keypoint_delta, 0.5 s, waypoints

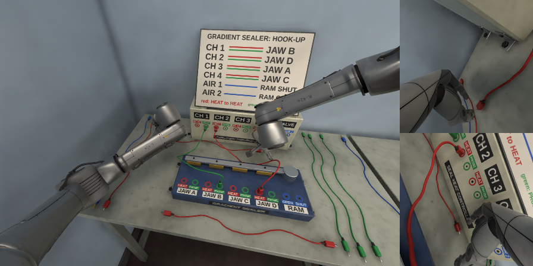R 279 533 493, 44 89 7, -17 1 98, 55, tips 11 2 134, 16 100 135, 6 47 80, -11 43 71. L -214 532 615, -55 84 2, -4 0 -100, 14, tips 15 -29 134, 16 -73 136, 7 -47 80, -11 -43 71. Base. Head 0 41. Camera 584, 0 66 75, 100 0 0

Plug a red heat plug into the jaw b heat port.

R500534498500501503499500503t500500500i500499500m500500500r500501500 L500536497499500497500500506t500500500i501500500m500500500r500500499 B500500500
